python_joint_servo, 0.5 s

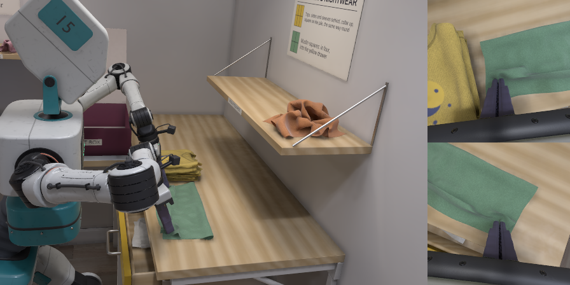R joints 117 47 -110 137 -97 71 -105, 385 -143 820, 33 9 -94, 26 -97 0, 2. L joints 116 40 -111 129 -97 72 -98, 416 129 820, 34 -4 -94, -13 -99 0, 2. Torso joints 205. Base. Camera 185 -1171 1504, 27 89 -36, 96 -25 9
right.servo_j([2.045, 0.826, -1.928, 2.383, -1.693, 1.237, -1.832])
right.gripper.move(0.002)
left.servo_j([2.030, 0.707, -1.930, 2.256, -1.687, 1.251, -1.710])
left.gripper.move(0.002)
torso.move(0.205)
base.move(0.000, 0.000, 0.000)

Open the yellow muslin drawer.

right.servo_j([2.045, 0.860, -1.935, 2.385, -1.697, 1.238, -1.862])
right.gripper.move(0.028)
left.servo_j([2.030, 0.741, -1.938, 2.264, -1.694, 1.251, -1.733])
left.gripper.move(0.030)
